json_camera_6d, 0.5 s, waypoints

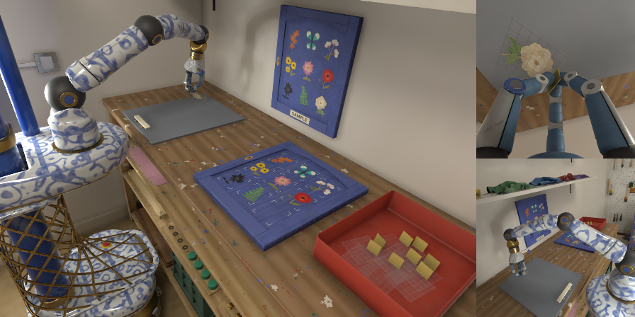R -223 -327 1450, -25 81 54, -97 -24 -8, 0, tips 0 -10 147, 7 4 147, -5 3 147. Base. Camera 593, 3 -85 -53
{"arm": {"position": [-0.223, -0.327, 1.450], "rotation": [-0.067, 0.540, -0.839, -0.967, -0.244, -0.080], "gripper": 0.000, "thumb": [0.000, -0.010, 0.147], "index": [0.007, 0.004, 0.147], "middle": [-0.005, 0.003, 0.147]}, "base": [0.000, 0.000, 0.000]}

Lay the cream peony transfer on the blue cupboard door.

{"arm": {"position": [-0.223, -0.310, 1.420], "rotation": [-0.630, 0.396, -0.668, -0.748, -0.539, 0.387], "gripper": 0.000, "thumb": [0.000, -0.004, 0.144], "index": [-0.001, 0.000, 0.143], "middle": [0.003, -0.002, 0.142]}, "base": [0.000, 0.000, 0.000]}
